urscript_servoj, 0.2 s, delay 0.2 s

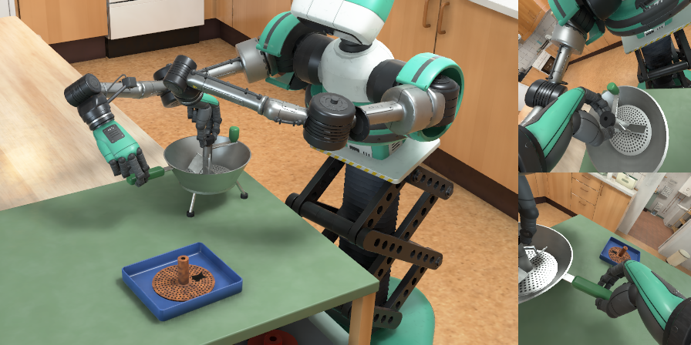R joints 84 32 -43 60 96 -102 -50, 599 -192 117, -26 5 -96, 17 99 0, 19, tips 14 28 124, 24 62 126, 6 62 126, -10 43 56, -22 42 51. L joints 108 -8 -79 61 124 -97 -82, 415 -165 161, -1 0 -100, 92 40 -1, 25, tips 15 -26 124, 25 -67 125, 6 -65 125, -10 -42 57, -22 -41 51. Torso joints 138. Base. Camera 1641 1142 1034, -65 -60 -47, -69 72 3
servoj([1.4725, 0.5667, -0.7477, 1.0514, 1.6747, -1.7740, -0.8658]) # right
rq_move(205) # right
set_thumb([0.014, 0.028, 0.124]) # right
set_index([0.024, 0.062, 0.126]) # right
set_middle([0.006, 0.062, 0.126]) # right
set_ring([-0.010, 0.043, 0.056]) # right
set_little([-0.022, 0.042, 0.051]) # right
servoj([1.8765, -0.1340, -1.3785, 1.0626, 2.1681, -1.6926, -1.4287]) # left
rq_move(188) # left
set_thumb([0.015, -0.026, 0.124]) # left
set_index([0.025, -0.067, 0.125]) # left
set_middle([0.006, -0.065, 0.125]) # left
set_ring([-0.010, -0.042, 0.057]) # left
set_little([-0.022, -0.041, 0.051]) # left
set_torso([0.138])
set_base([0.000, 0.000, 0.0000])

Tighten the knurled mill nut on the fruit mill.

servoj([1.4721, 0.5663, -0.7478, 1.0486, 1.6752, -1.7753, -0.8698]) # right
rq_move(245) # right
set_thumb([0.015, 0.048, 0.118]) # right
set_index([0.022, 0.050, 0.122]) # right
set_middle([0.006, 0.055, 0.123]) # right
set_ring([-0.010, 0.042, 0.056]) # right
servoj([1.8870, 0.0789, -1.4080, 1.3891, 2.0884, -1.3395, -0.9048]) # left
rq_move(169) # left
set_thumb([0.014, -0.022, 0.123]) # left
set_index([0.025, -0.073, 0.125]) # left
set_middle([0.006, -0.071, 0.125]) # left
set_ring([-0.010, -0.041, 0.058]) # left
set_little([-0.021, -0.042, 0.051]) # left
set_base([0.000, 0.000, 0.0004])
